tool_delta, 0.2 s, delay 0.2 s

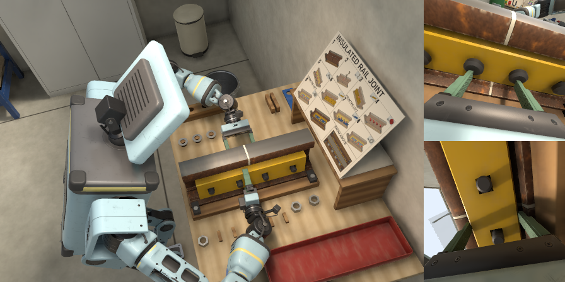R -13 1212 722, -15 4 99, 1 100 -4, 99. L -22 1217 858, 21 43 -88, -97 -1 -24, 91. Base. Camera 1316, -9 79 60, 99 12 0

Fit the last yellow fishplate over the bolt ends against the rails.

R497500505503499500511 L502501504501501500500
